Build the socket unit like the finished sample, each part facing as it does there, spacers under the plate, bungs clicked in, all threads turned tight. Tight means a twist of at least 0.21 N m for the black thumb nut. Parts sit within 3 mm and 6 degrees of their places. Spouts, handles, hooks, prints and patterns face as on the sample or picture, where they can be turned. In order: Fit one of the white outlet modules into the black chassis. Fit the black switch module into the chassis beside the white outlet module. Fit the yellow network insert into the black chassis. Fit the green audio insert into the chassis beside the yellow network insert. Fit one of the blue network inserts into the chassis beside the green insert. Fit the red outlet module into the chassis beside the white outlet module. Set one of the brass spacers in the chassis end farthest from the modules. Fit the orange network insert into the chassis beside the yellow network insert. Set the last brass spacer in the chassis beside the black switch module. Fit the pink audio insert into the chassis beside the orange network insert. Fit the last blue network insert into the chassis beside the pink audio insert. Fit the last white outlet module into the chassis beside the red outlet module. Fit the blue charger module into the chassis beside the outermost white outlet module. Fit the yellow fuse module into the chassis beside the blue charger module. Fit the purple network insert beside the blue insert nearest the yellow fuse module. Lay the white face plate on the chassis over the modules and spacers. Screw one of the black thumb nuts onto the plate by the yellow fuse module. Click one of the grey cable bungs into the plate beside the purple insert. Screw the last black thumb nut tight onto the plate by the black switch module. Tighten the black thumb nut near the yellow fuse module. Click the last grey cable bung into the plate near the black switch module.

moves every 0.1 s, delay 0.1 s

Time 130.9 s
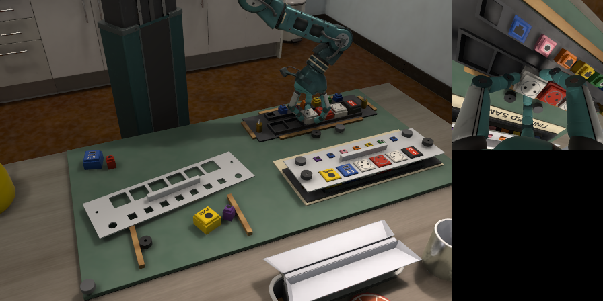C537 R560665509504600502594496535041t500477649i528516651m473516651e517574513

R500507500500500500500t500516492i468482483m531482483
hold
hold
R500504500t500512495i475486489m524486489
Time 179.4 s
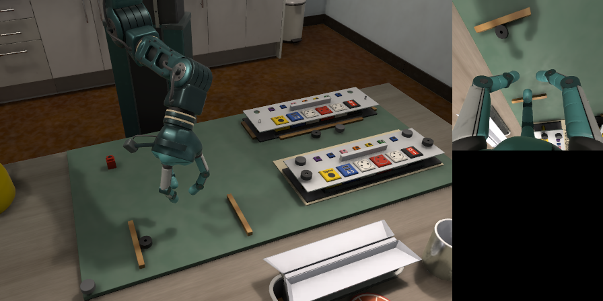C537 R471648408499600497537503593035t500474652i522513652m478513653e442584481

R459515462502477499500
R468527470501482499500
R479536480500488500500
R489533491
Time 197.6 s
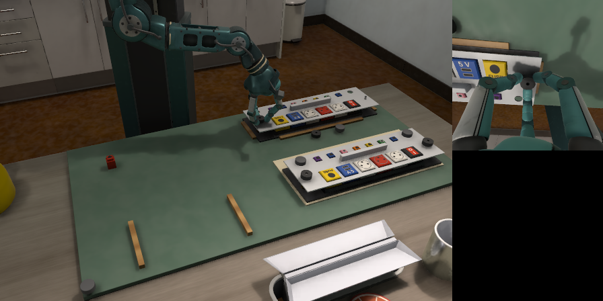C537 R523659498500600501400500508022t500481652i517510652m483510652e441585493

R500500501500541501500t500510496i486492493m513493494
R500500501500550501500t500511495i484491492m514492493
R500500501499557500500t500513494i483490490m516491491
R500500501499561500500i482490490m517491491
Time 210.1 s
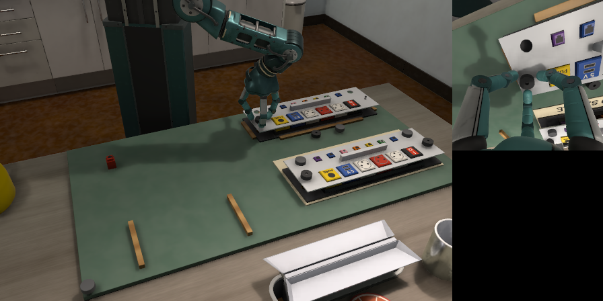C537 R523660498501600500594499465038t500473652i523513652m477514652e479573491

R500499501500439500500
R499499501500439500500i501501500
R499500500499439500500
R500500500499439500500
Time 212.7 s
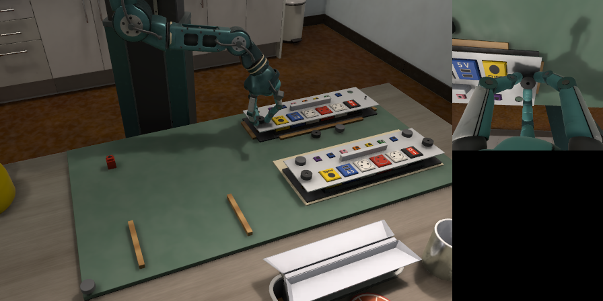C537 R523660498499600500401499516024t500480653i518510653m482510653e442585493

R500500500500542500500t500512494i484491491m516491491
R500500500500551500500t500514494i485491491m516491491
R500500500500558500500t500513494
R500500500500561500500
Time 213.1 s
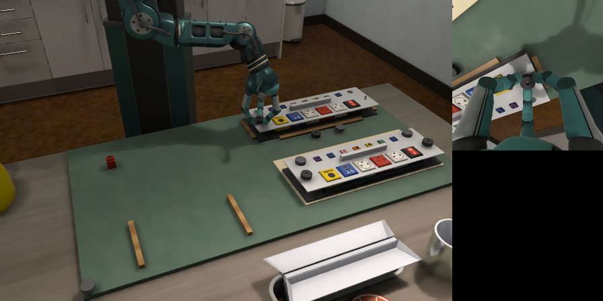C537 R523660498500600501426499567021t500481652i516510652m484509652e446585495

R500499500500561500500
R500499500500561500500
R500499501500561501500
R500499501500561501500
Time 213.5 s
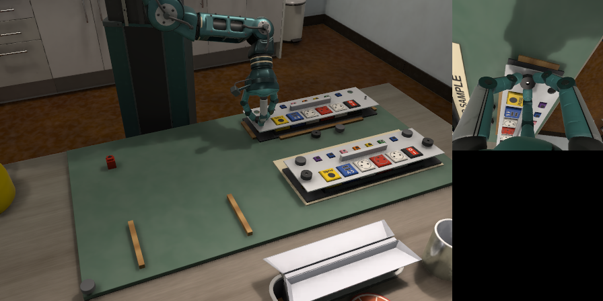C537 R523660498501600501502499600021t500481652i517510651m484509652e460581499

R500499501500561501500
R500499501500561500500
R500499501500561500500
R500499501500561500500
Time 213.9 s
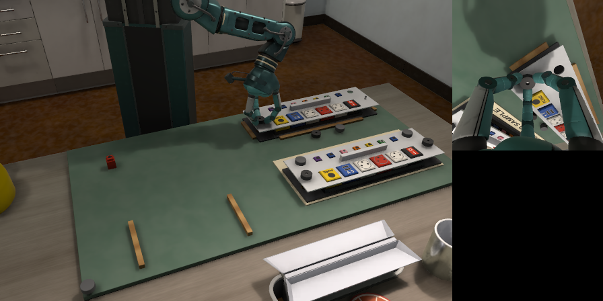C537 R523660498501600500577499564021t500481652i516509651m484509652e475574500

R500499501501561500500
R500499501501561500500
R500499501501561500500i486491492m515490491
R500499501501561500500i486491492m514490491
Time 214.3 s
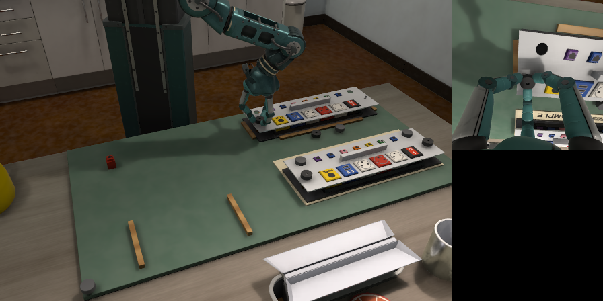C537 R523660498500600499599500484021t500481652i516509651m484509652e482571495

R501499501501561500500i486491492m514490491
R501499501500561500500i486491492m514490491
R501499501500561499500i486491492m514490491
R501499501500561499500i487491492m514490491
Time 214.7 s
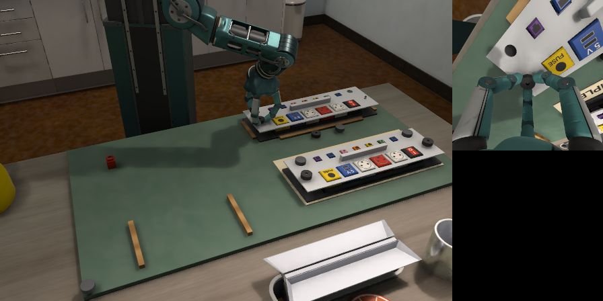C537 R522660498499600499552500415021t500481652i516509651m483510651e473576489

R501499500500561499500i487491492m514489491
R501499500500561499500i487491492m514489491
R501500500500561499500i487491492m514489491
R500500500500561499500i487491492m514489491
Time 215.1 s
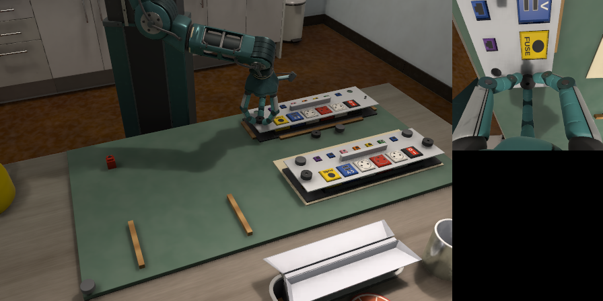C537 R522660498499600499469499405021t500481652i517510651m483510651e457582489

R500499500500559499500i486491492m514489492
R500499500500553499500i486490492m514489492
R500499500500546500500i486490492m514489492
R500499500500538500500i486490492m514489492
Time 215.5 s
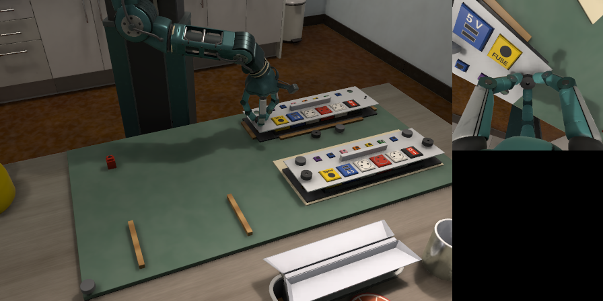C537 R522660498499600500411499454021t500481652i517510651m484509651e444585492

R500499500500523499500i486490492m514489492
R500499500i486490492m514489491
Ri486490492m514489492
Ri486490492m514489492
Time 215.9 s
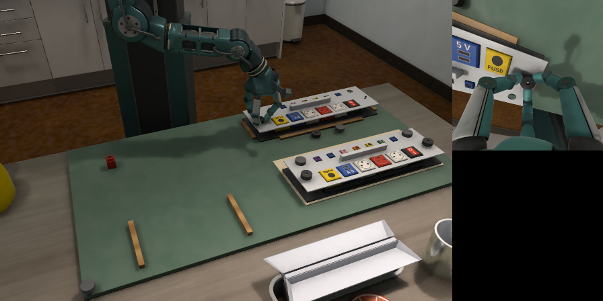C537 R522660498500600500402500480021t500481652i517510651m484509651e441585493

Ri486490492m514489492
Ri486490492m514489492
Ri486490492m514489492
R501498500i486490492m514489492
Ri486490492m514489491
Ri486490492m514489491
Ri486490492m514489491
Rt500511495i488491493m512490493
Rt500505498i494496497m506495497
Rt500499500i501500500m499500500
hold
R500499499t500498500i501501500m499501500
Rt500498500i501501500m499501500
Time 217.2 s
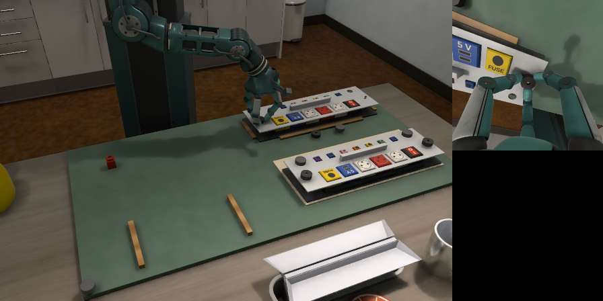C537 R523660498500600500402500480025t500480652i519511652m482510652e442585493

Rt500496500i503502499m498501499
Rt500494500i504503500m495503499
Rm496503500
Rt500496501
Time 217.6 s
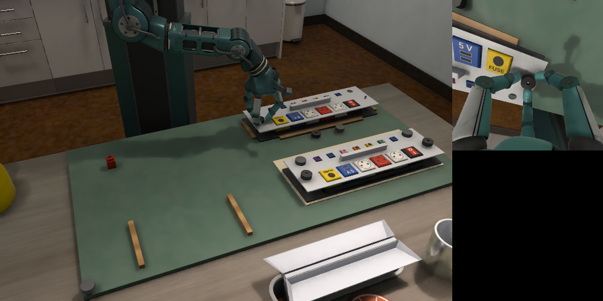C537 R523660498500600500402500480031t500476652i521512651m479512651e442585493

Ri502501501
R499500500500489501500
R499500500500473501500
R501500500500461500500
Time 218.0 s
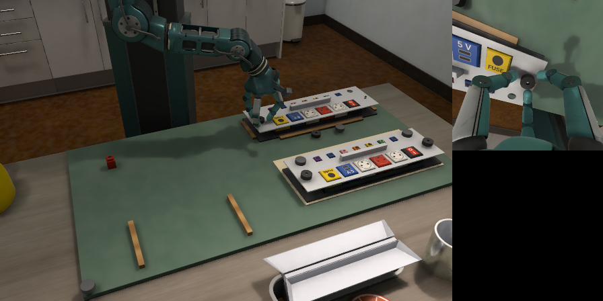C537 R522660498500600500403500475038t500472653i524514652m476514652e442585492

R501500500500452500500
R501500500500445500500
R501500500501440500500
R501500500501439500500
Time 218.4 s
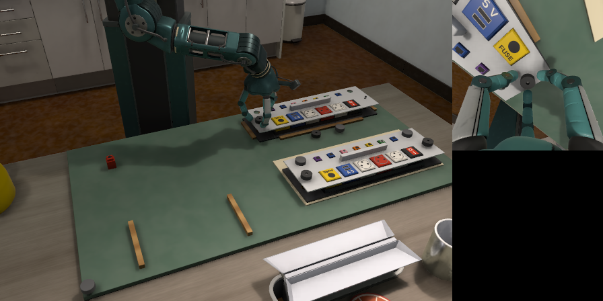C537 R522660498499600499437499422039t500472653i524514653m476514652e449584491

R501499499500439500500
R500499499500439500500
R500500500500439500500
R500500501500439501500
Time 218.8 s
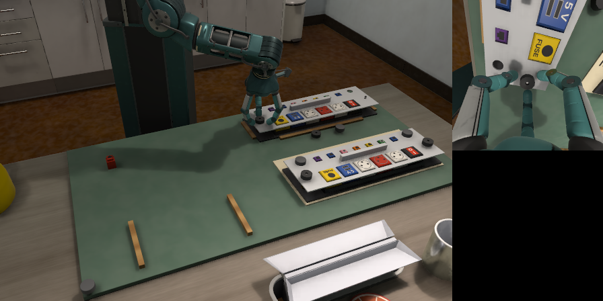C537 R523660498500600499518499402039t500472653i524514653m476514652e464580489

R500499500500439501500
R500499500500439501500
R500500500500439500500
R500500501500439500500
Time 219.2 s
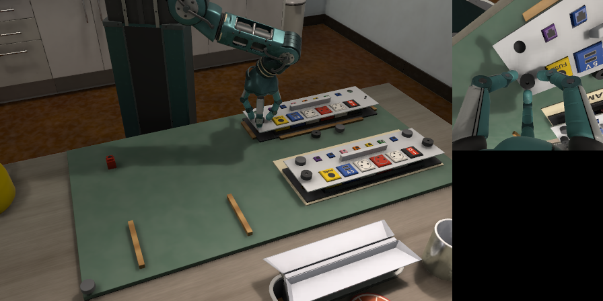C537 R523660498500600500586500449039t500472653i524514653m476514652e478573491

R500499501500440500500
R500499501499439500500
R500500501499439500500
R500500500500439500500
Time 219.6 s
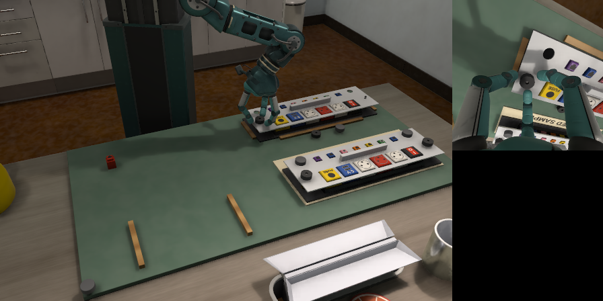C537 R523660498501600500595499531039t500472653i524514653m476514652e481571497

R499500500500440500500
R499500500499440500500
R499500500499439500500
R499500500500439500500
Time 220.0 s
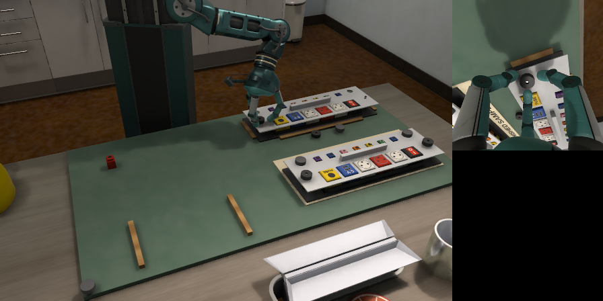C537 R523660498500600501539499592039t500472653i524514653m476514652e470577500

R499500500500439500500
R499500500500441499500
R499500499500459499500
R499500499500482499500
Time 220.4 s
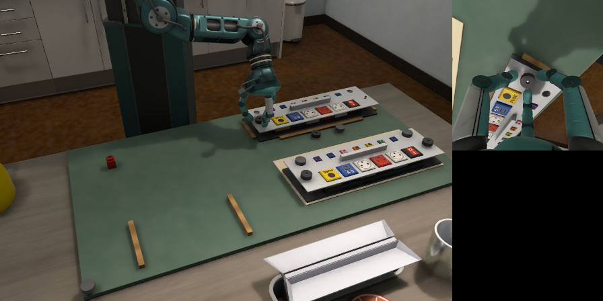C537 R523660498500600500456499590039t500472653i524514653m476514652e454583498

hold
R501501501500500500500
hold
R500500500
